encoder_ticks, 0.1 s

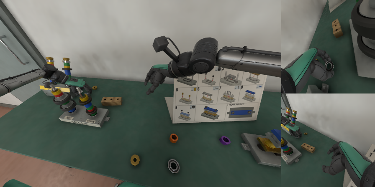R joints 109 39 -91 115 77 -49 75, 466 72 198, -17 47 -86, 94 34 1, 28, tips 15 17 124, 15 77 125, 6 43 74, -10 41 65, -22 39 59. L joints 90 71 -94 54 133 -71 -85, 523 512 22, 0 0 -100, -53 85 0, 34, tips 15 -21 124, 24 -70 125, 6 -71 125, -10 -40 61, -21 -39 55. Torso joints 211. Base. Head 13 33. Camera 159 21 446, 71 19 -67, 23 -97 -4
3284,2489,1016,3360,2919,1487,2898,28,15,17,124,15,77,125,6,43,74,-10,41,65,-22,39,59,3071,2850,982,2662,3561,1239,1078,34,15,-21,124,24,-70,125,6,-71,125,-10,-40,61,-21,-39,55,211,0,0,2048,2199,2425

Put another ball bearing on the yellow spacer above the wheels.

3292,2594,1020,3386,2976,1484,2828,29,15,17,124,15,77,125,6,43,73,-10,40,65,-21,39,60,3123,2866,998,2704,3523,1185,1107,19,17,-37,121,23,-62,124,6,-63,123,-10,-40,58,-21,-39,53,209,0,0,2048,2198,2425
